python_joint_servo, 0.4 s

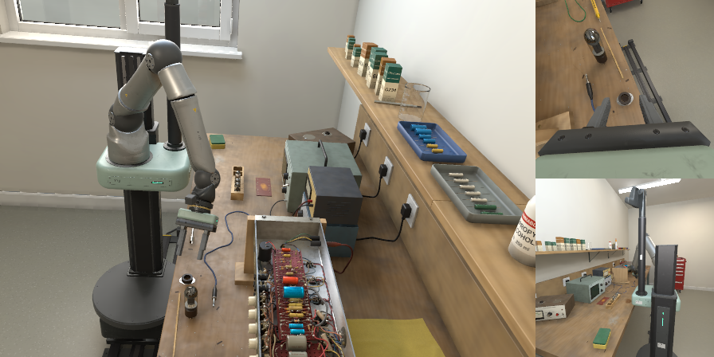R joints -38 40 6 117 -94 36 -37, 506 268 77, 62 -17 -76, -26 -97 0, 51. Torso joints 527. Base. Camera 1519 376 906, -87 8 -49, 5 100 8
arm.servo_j([-0.664, 0.697, 0.103, 2.049, -1.634, 0.635, -0.648])
arm.gripper.move(0.051)
torso.move(0.527)
base.move(0.000, 0.000, 0.000)

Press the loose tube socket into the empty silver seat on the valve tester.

arm.servo_j([-0.653, 0.797, 0.081, 1.995, -1.727, 0.621, -0.567])
